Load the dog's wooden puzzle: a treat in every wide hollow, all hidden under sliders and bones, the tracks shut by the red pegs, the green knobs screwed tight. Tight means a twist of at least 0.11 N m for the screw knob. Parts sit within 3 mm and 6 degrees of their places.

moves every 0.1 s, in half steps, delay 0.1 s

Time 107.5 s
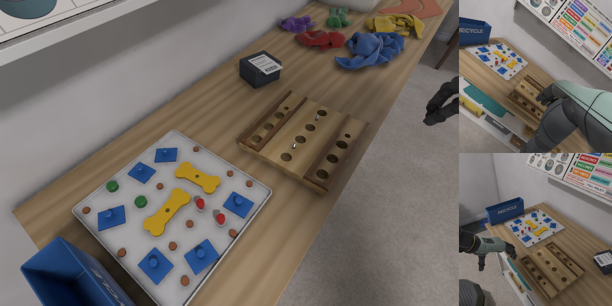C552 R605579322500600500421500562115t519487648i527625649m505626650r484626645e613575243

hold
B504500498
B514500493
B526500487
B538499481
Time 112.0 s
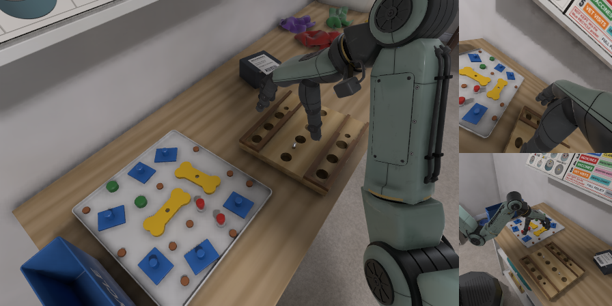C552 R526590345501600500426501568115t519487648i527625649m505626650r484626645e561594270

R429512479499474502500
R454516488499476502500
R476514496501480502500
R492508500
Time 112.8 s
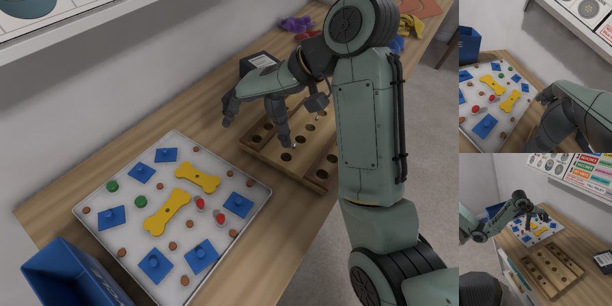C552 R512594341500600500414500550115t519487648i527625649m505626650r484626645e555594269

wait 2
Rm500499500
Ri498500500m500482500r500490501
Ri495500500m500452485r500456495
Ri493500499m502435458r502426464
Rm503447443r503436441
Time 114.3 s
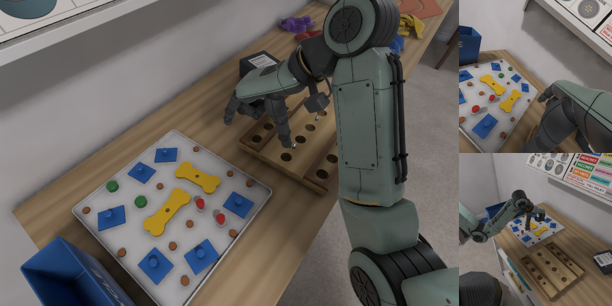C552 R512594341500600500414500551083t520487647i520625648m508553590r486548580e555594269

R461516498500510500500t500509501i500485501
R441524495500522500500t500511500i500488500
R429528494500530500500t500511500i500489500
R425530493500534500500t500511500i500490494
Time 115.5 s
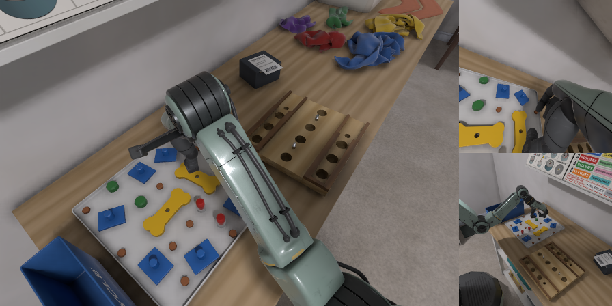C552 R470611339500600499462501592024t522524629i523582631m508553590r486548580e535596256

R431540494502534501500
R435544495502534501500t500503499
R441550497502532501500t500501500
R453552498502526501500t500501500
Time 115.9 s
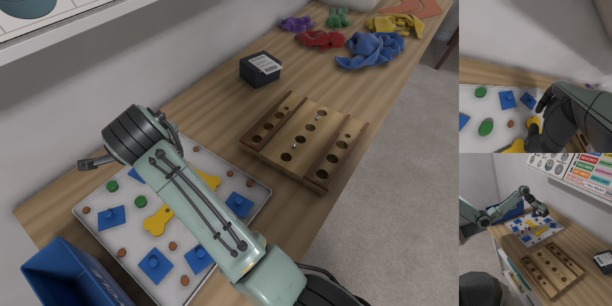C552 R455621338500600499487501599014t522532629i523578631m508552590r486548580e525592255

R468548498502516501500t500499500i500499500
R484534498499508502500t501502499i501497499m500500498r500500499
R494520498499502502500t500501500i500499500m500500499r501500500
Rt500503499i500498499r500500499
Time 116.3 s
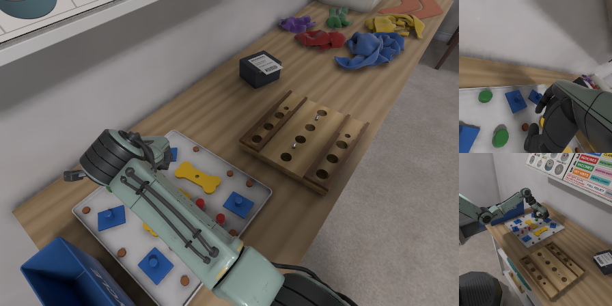C552 R449630338500600499498501600013t522533628i524577630m508552589r486549579e520589255

R500502500t500501500i500502500m500500501r500500501
hold
hold
hold
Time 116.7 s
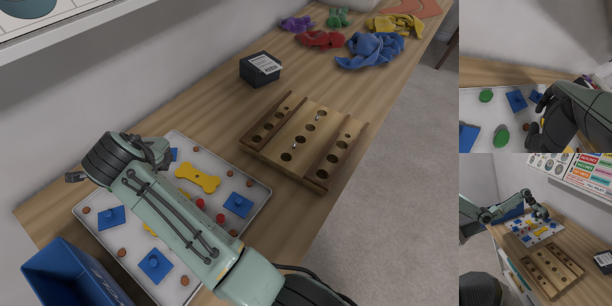C552 R449630338500600500498500600012t522534628i524578630m508552589r487549580e520590254

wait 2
R502512499t500496500i499503500
R504524499i499504500
R507538498i499503500
R506544500502500501500
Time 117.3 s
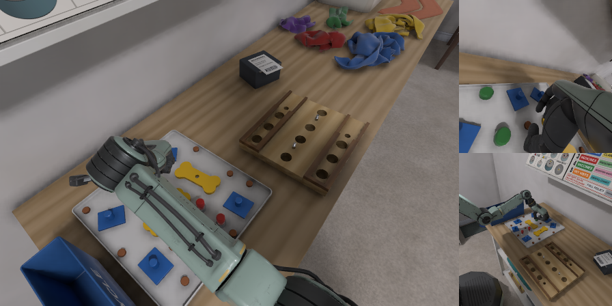C552 R450634337500600500498500600017t522531628i523581630m508552589r487549580e520590254

R504536499
R500522500
R500510500
hold
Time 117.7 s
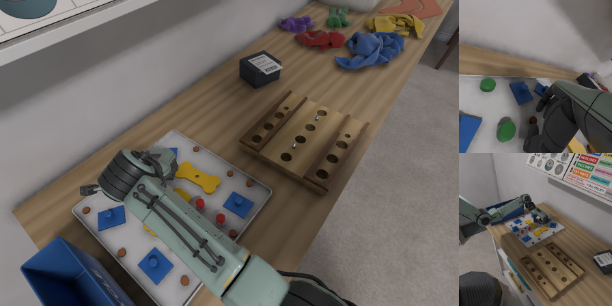C552 R450641337500600500498500600017t522531628i523582630m508552589r487549580e522591253

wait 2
R500502500
R500504500
R500506500
R500506500
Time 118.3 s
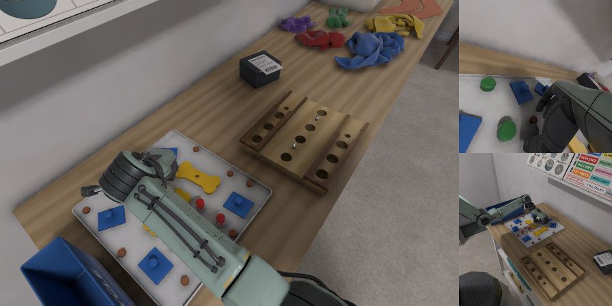C552 R450641337500600500498500600017t522531628i523582630m508552589r487549580e522592253

R500506500
R500504500
R500504500
R500506500
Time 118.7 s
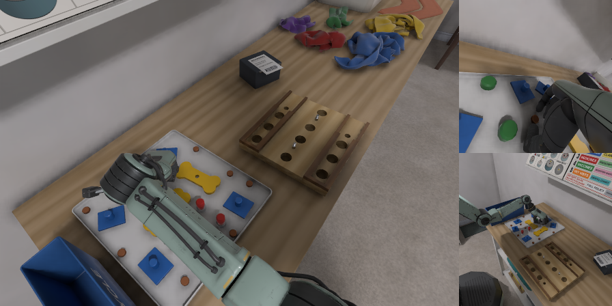C552 R450643337500600500498500600017t522531628i523582630m508552589r487549580e522592253

R500506500
R501506498
R501508498
R500500500i500501501
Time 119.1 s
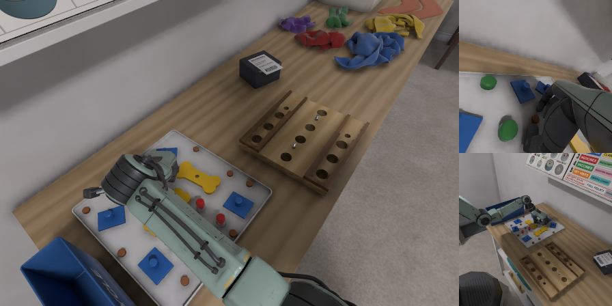C552 R450643338500600501498499600017t522531628i523582630m508552589r487549580e522592253

hold
Ri500501501
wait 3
R499498498
R499496498498500499500i499501501
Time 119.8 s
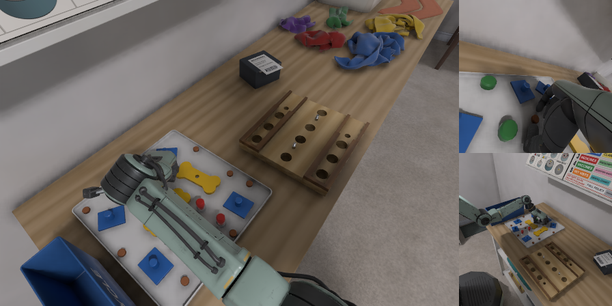C552 R450643337500600501498499600017t522531628i523582630m508552589r487549580e522592253

R500496500
Ri500499500
hold
Ri500499499
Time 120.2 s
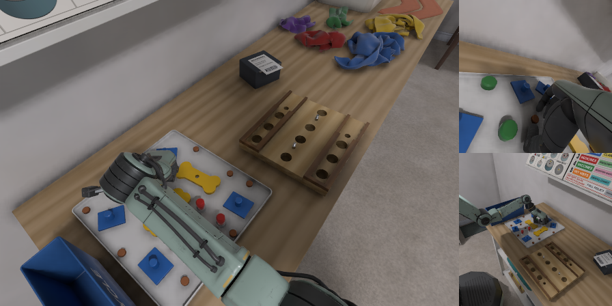C552 R450642337500600500498500600017t522531628i523582631m508552589r487549580e522591253

Rt500501500i500498499
Rt500505501i501495500
Rt500505500
Rt500504500i501495500
Rt500502500i500495500
Ri500495500
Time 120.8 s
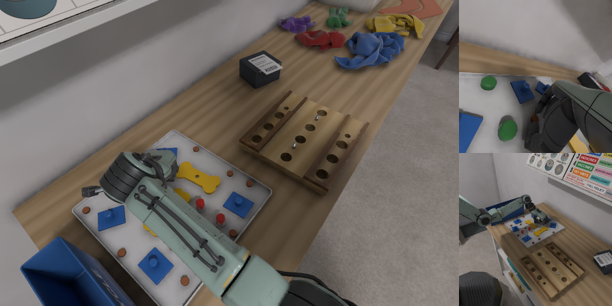C552 R450642337500600500498500600010t522535629i524577631m508552589r487549580e522591253

Rt500502500i500495500
Rt500503500i501495500
Rt500503500i501495500
Rt500503500i500498500
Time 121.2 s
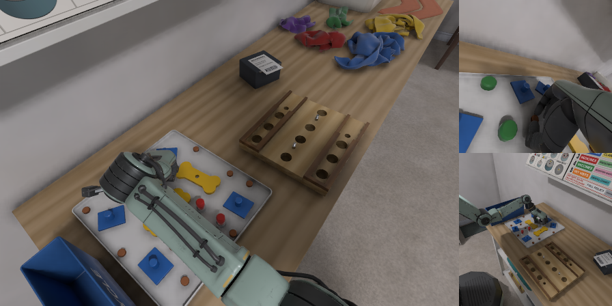C552 R450642337500600500498500600005t522537629i524571631m508552589r487549580e522591253

Rt500500499i500499499m500500499r500500499
Ri500499498m500500497r500500497
Rt500502498i500496498m500500496r500500496
Rm500500496
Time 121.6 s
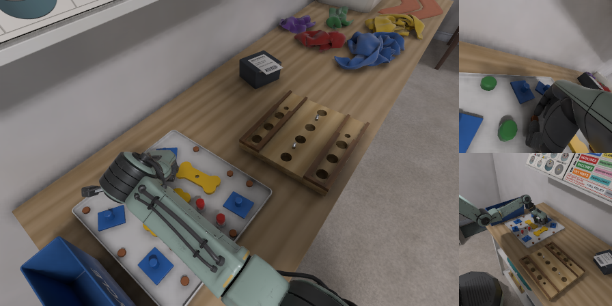C552 R450642337500600500498500600005t522537629i524570631m508553588r487549579e522591253

Ri500498500m500500497r500500497
Rm500500497r500501497
hold
Ri500498499
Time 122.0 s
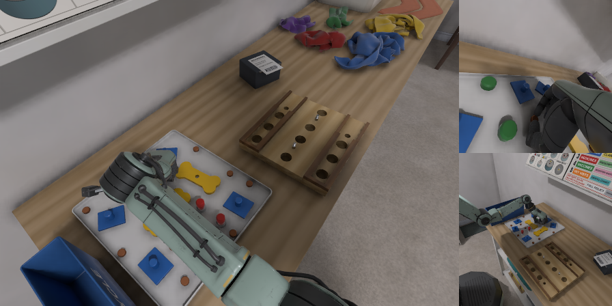C552 R450642337500600500498500600004t522538628i524569631m508553584r487549575e522591253

hold
hold
R500500500
R500498500
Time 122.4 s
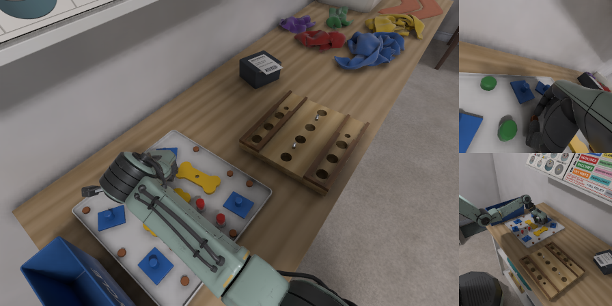C552 R450642337500600500498500600004t522538628i524569631m508553583r487550574e522591253

R500496500
R500490500
R500476500
R502462501
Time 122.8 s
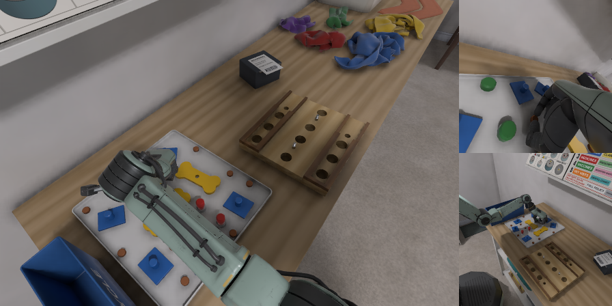C552 R450640337500600500498500600004t522538628i524569631m508553583r487550574e522591253

R518440503
R538424506500502500500
R566434509500508500500
R590456511499516498500
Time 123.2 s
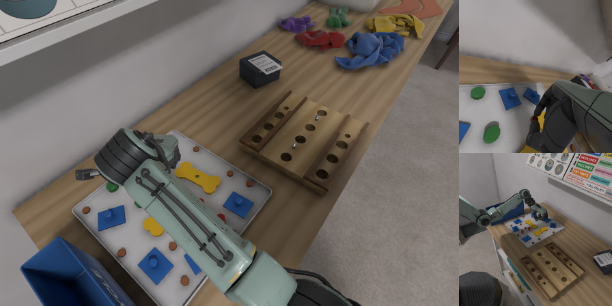C552 R456627338499600500499500600004t522538628i524569631m508553583r487550574e523592253

R604476515499522498500
R609488517499524498500
R609496517499524498500
R609500517500526500500
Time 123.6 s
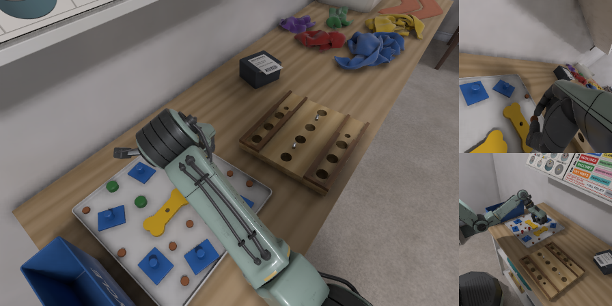C552 R479622341500600500515500599004t522538628i524569631m508553583r487550574e532596252

R609502517500526500500
R610500515499526498500
R607500516499526498500
R609502517499526498500
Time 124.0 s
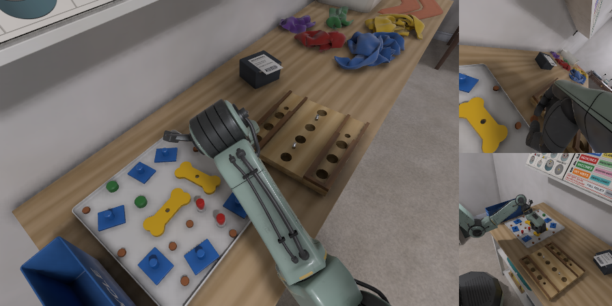C552 R502622344499600500534500594004t522538628i524569631m508553583r487550574e541600251

R609500517501524498500
R610500515501524498500
R608500514501526498500
R607500516501526498500
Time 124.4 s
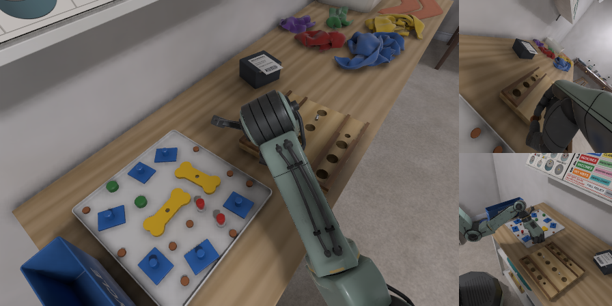C552 R527622348499600500551501586004t522538628i524569631m508553583r487550574e549602250

R607502516501526498500
R608504514499526498500
R608506514499524498500
R604510515501522498500
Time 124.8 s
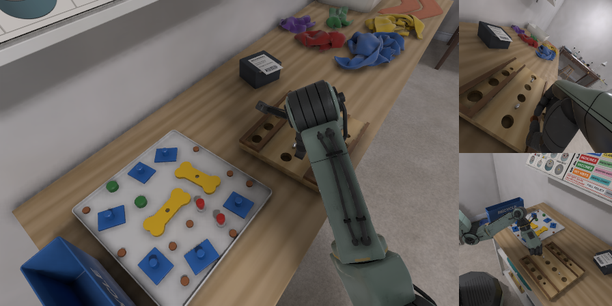C552 R550622351499600499567501575004t522538628i524569631m508553583r487550574e555602251

R588518513501516498500
R568522510501510498500
R542522505
R522520504
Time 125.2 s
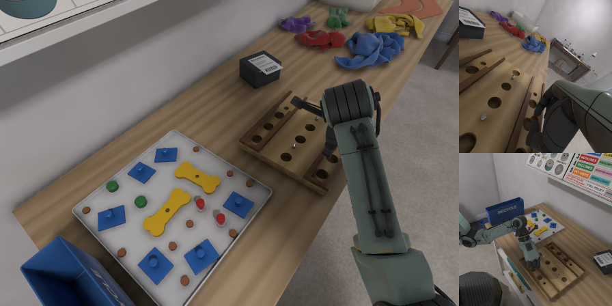C552 R568626353500600499574501567004t522538628i524569631m508553583r487550574e561603252

hold
R502502501
R500500500
hold
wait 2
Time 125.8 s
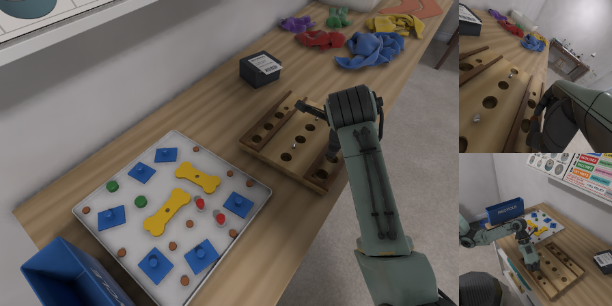C552 R570628354500600500574500567004t522538628i524569631m508553583r487550574e562603251

hold
R500514500
R501528498500502500500
R499536498
R498534499502500501500
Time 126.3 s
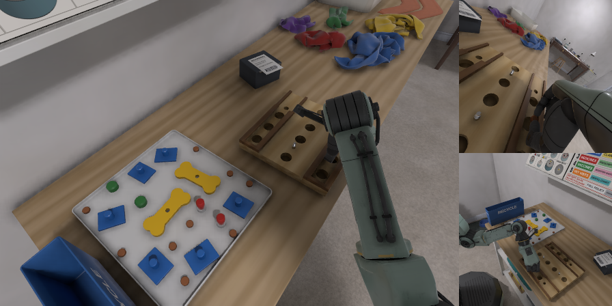C552 R570632353500600499575500567004t522538628i524569631m508553583r487550574e562603250

R500526500
R500514500
R501506498
hold
